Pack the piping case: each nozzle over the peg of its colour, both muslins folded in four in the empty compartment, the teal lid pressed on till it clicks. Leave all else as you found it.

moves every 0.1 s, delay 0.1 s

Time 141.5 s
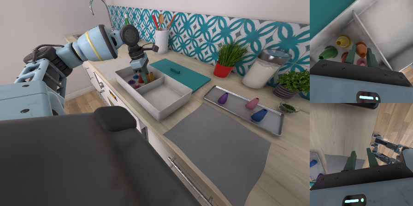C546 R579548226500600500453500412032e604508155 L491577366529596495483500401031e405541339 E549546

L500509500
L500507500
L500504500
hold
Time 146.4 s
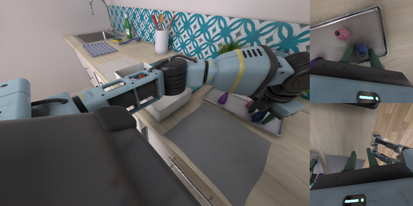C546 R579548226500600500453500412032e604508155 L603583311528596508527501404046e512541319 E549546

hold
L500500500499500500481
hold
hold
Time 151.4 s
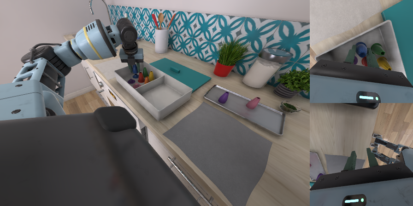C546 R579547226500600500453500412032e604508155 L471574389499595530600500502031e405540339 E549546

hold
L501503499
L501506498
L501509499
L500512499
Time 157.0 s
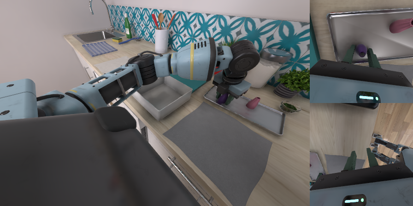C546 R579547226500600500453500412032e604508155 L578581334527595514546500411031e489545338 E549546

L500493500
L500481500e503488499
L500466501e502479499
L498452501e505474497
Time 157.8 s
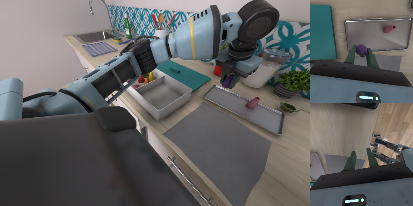C546 R579548226500600500453500412032e604508155 L568558338526595515550500414030e480533343 E549546

L438499522499490501500e444506519
L437501522500490501500e442505515
L437501522500491501500e443503510
L437501522499491501500
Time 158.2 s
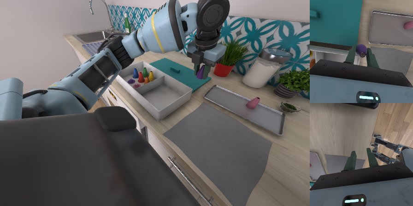C546 R579547226500600500453500412032e604508155 L541556348524595519562500422030e456535349 E549546

L437500523499490500500
L437501523500490501500
L437500522500490501500
L438500522500491500500
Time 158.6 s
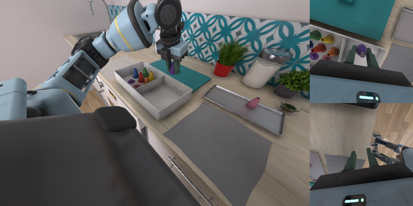C546 R579547226500600500453500412032e604508155 L517556357521595521572500431030e437537349 E549546

L438500522500491500500
L438500522500490500500
L438501522500490501500
L438503522499490501500
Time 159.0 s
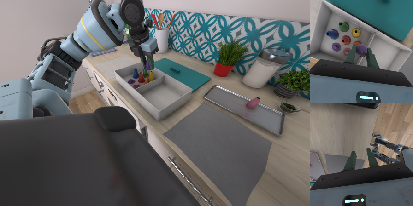C546 R579547226500600500453500412032e604508155 L490556367518595524581500442030e412538342 E549546

L449514518499492500500
L467532512500495500500
L483540506
L494536502
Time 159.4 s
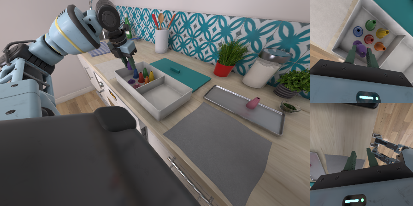C546 R579547226500600500453500412032e604508155 L468563375515596525587500451030e394537331 E549546

L499524500e494503496
L500510500
L501501500
hold
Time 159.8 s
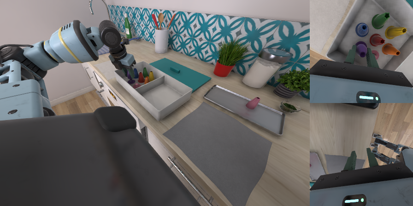C546 R579547226500600500453500412032e604508155 L466574375514596526588500452030e391537328 E549546

hold
L500500500
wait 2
L500506501
L500513501
L500514500
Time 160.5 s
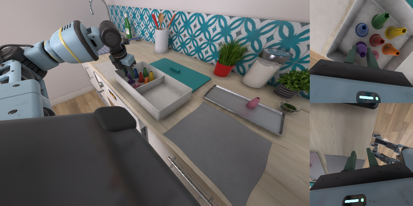C546 R579547226500600500453500412032e604508155 L466576375514596526588500452030e390537328 E549546

L500512500
L500510500
L500507500
hold
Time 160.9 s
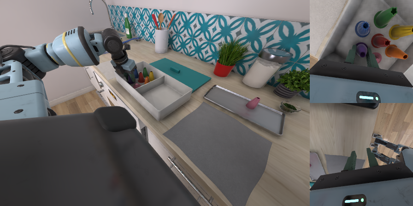C546 R579547226500600500453500412032e604508155 L467581375514596526588500452030e390537327 E549546

L500501500
hold
hold
L500501500500500500516
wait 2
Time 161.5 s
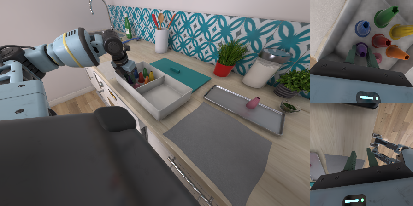C546 R579547226500600500453500412032e604508155 L466581375514595526588500452030e390537327 E549546

hold
L500493500
L500481500
L501465500
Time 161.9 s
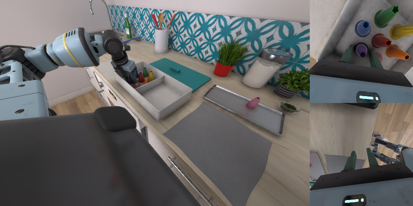C546 R579547226500600500453500412032e604508155 L466580375514595526588500452046e390537327 E549546

L503451500
L515451495500502500500
L535464488501505500500
L552480482501508499500
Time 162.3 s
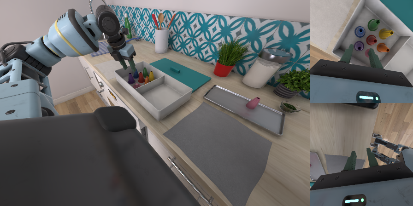C546 R579547226500600500453500412032e604508155 L469562374515595526587500451046e395537332 E549546

L561493479501509499500e544500527
Re499498499 L563499478501509499500e547499524
L564501477502509498500e549499521
L563501477502509498500
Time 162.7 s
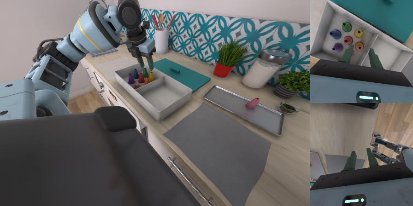C546 R579548226500600500453500412032e604508155 L494557366520595525580499440046e414538343 E549546

L563500477501510498500
L563501477501510498500
L563501478501509498500
L563501477501510498500e557496501
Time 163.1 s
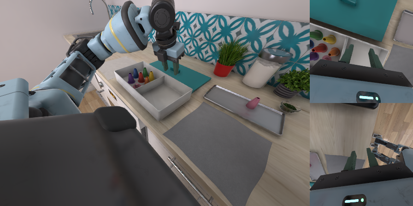C546 R579547226500600500453500412032e604507155 L522557355526594524571499429046e438538350 E549546

L563501477502510498500e554495497
L563500478502509498500e554497493
L564500478501509498500e556497488
Re501502500 L564500478502510498500e553496484
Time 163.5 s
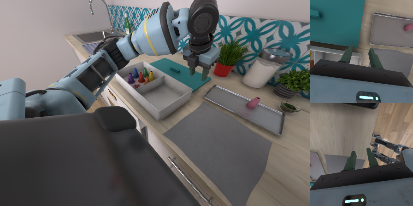C546 R579547226500600500453500412032e604507155 L554557344531593521558499419046e470536347 E549546

L563501477502510498500e553495480
L563500477501509497500e552496476
L563498478502509497500e550495471
L562503479502510498500e547496467
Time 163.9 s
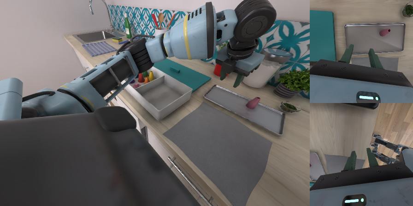C546 R579547226500600500453500412032e604507155 L581557333536591518546499411046e493533336 E549546

L559508480502510498500e545497464
L546516485501507498500e532503471
L525522492
L508520499
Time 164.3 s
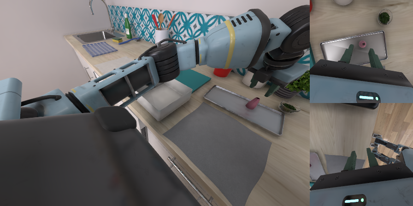C546 R579548226500600500453500412032e604508156 L603562325540591515535500406046e508534324 E549546

L501510501
L500502501500501499500
hold
hold
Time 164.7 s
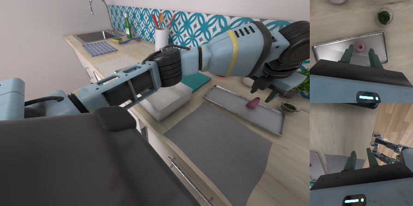C546 R579547226500600500453500412032e604508155 L605566325541590515535500406046e508536324 E549546

hold
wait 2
L501509501
L502518502
L503525502
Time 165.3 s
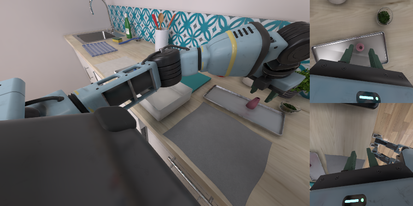C546 R579547226500600500453500412032e604508155 L605568325541590515534500406046e508537324 E549546

L503526502
L503525501
L502520501
L501512500
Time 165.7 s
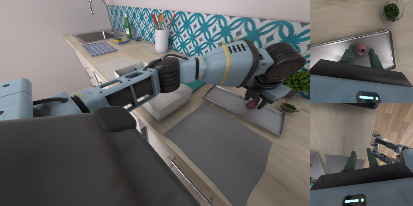C546 R579547226500600500453500412032e604508155 L606580326541590515535500406046e508544324 E549546

hold
hold
L500500500500500500481
hold
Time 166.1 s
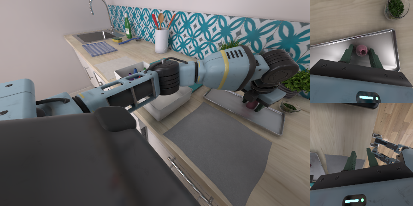C546 R579547226500600500453500412032e604508155 L606582326541590515535500406046e508545324 E549546

hold
hold
L500498500
L500487500500500500496
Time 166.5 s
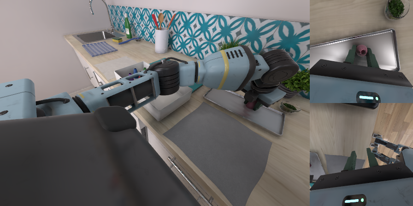C546 R579547226500600500453500412032e604508155 L606582326541590515535500406031e508545324 E549546

L500473500e502482499
L498457500
L493448502500499500500
L474456507500497500500
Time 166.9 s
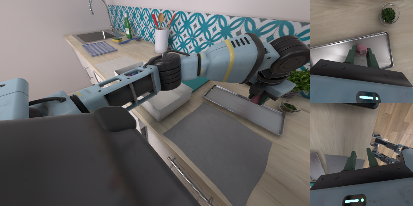C546 R579547226500600500453500412032e604508155 L606570326541590515535500406031e508538323 E549546

L455471513500495500500
L442486518500493501500e453500537
L436496519500492501500e448503536
L435501519499493501500e446506532
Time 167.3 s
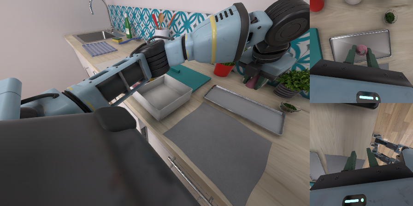C546 R579547226500600500453500412032e604508155 L586556332540590519542500409031e490534338 E549546

L434502519499493501500e444507527
L434502519499492501500e442507522
L434501519500492501500e441505517
L435501518500493501500e441505512
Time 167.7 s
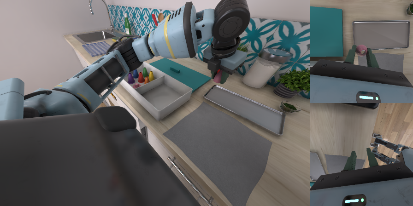C546 R579547226500600500453500412032e604508155 L557556341538590523552500415031e465536348 E549546

L435501518499493501500e440503507
L434501519499492501500
L435501519500492500500
L435502518500493500500
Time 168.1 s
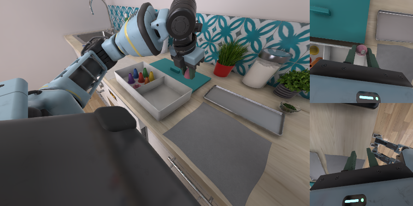C546 R579548226500600500453500412032e604508155 L532556348535590526560500420031e445538350 E549546

L435501518499493501500
L435500518499493501500
L435500519500492501500
L436502518500492500500
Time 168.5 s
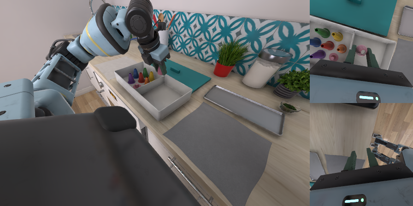C546 R579548226500600500453500412032e604508155 L500556357532590530570500428031e409538341 E549546

L440506517499493500500
L455522513499495500500e457498468
L473538507500497500500
L489539503
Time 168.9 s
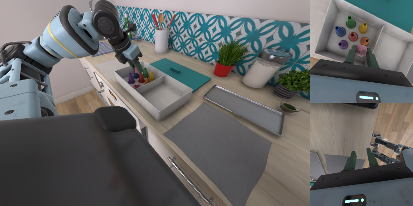C546 R579547226500600500453500412032e604508155 L478563364529590533576499435031e389537327 E549546

L497531501
L500518500
hold
hold
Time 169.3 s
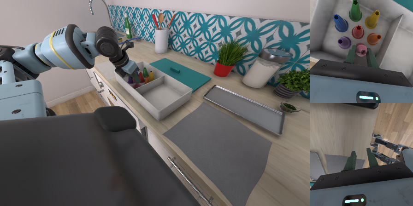C546 R579547226500600500453500412032e604508155 L476574364528590533576500435031e387536324 E549546

hold
hold
L501504501
L502509502
L501512502
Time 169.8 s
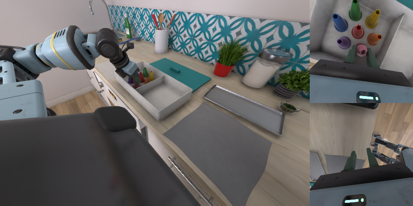C546 R579547226500600500453500412032e604508155 L476576364528590533576500435031e387536325 E549546

L500512501
L500512500
L500511500
L500507500
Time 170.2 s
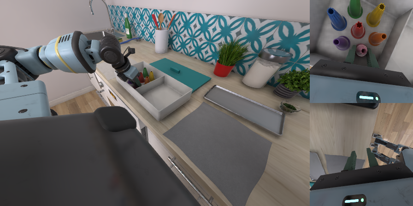C546 R579547226500600500453500412032e604508155 L476580365528590533576500435031e387536325 E549546

hold
hold
L500502500499500501515
hold
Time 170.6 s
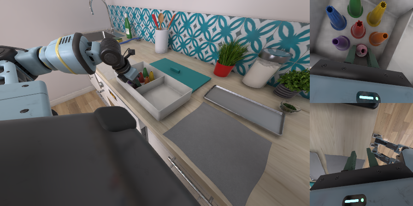C546 R579547226500600500453500412032e604508155 L476581365528590534576500435031e387536324 E549546

hold
L500501501500500500500
R494501505501503501500 L500494501
R483504512502506502500 L500482501
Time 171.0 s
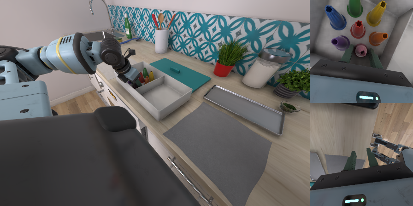C546 R579547226500600500452500412032e604508155 L476581365528590533576500435046e387536325 E549546

R469508522503511503500e503499528 L501466500
R456511532504515505500 L501452498
R448513538505518506500 L505452491500505502500
R446514540505520506500 L511464480500514504500
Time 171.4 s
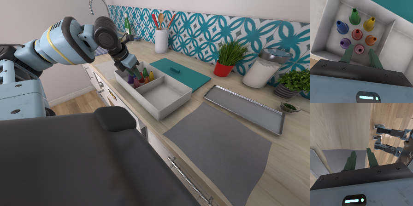C546 R564551238495600506437501423032e605507166 L477564364528590533576500435046e389536326 E549546

R455517533504516506500e491489541 L518478468500522507500
R473522520503510504500 L523490458500529509500
R488520509 L526497451500532509500
L527500450500533509500
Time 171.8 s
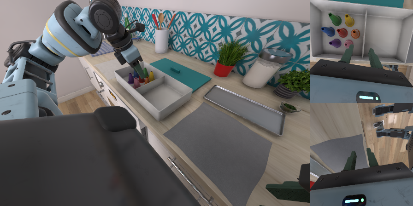C546 R548559249490599511422500437032e602503183 L485556348528593523547507412046e398537334 E549546

R500502501e501502500 L526500450500533510500e543497524
Re500500499 L526500450500533510500
R500500500 L526499451500533510500
L525499451499533510500
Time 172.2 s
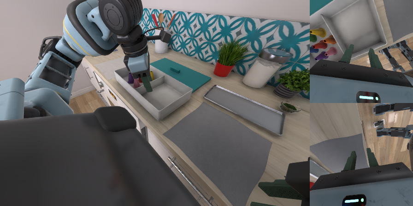C546 R547561250490599512422500437032e602503185 L497556326522597510497511401046e416536344 E549546

Re500500500 L525499451499533510500e563488512
L525499451499532509500e560477504
L525500452500532509500e558472499
L524501454500533510500e559472493
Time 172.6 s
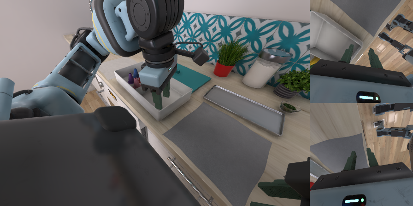C546 R547561250490599512422500437032e602504185 L508556304510599502448507415046e444530349 E549546

L519506462499527508500e550484491
L512514477499515504500
L505516489499507502500
hold
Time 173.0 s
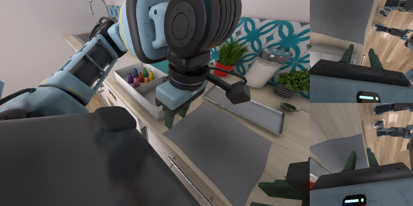C546 R547560250490599512422500437032e602503185 L515559290500600500423500437046e464523347 E549546

hold
L500500500
hold
hold
R501510501 L501510501500500500486
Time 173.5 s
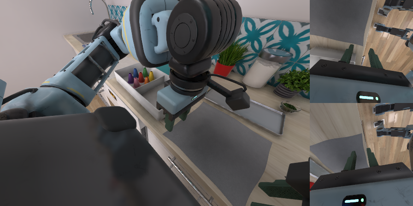C546 R547560250490599512422500437032e602503185 L515561290500600500422500437046e466524346 E549546

R502521501 L501521501
R502532502 L502532501500499500500
R502538502500499500500 L502537501
R501536501e505515507 L501536501
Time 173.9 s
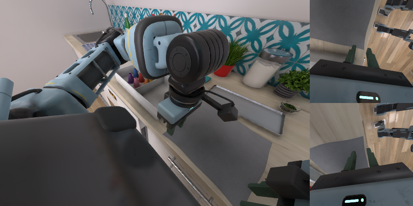C546 R548571251490599512423500437032e604507187 L516571290499600500423499437032e466529347 E549546

R501530501e503511506 L500531500
R500523500 L500524500
R500517500 L500517500
R500509500 L500509500
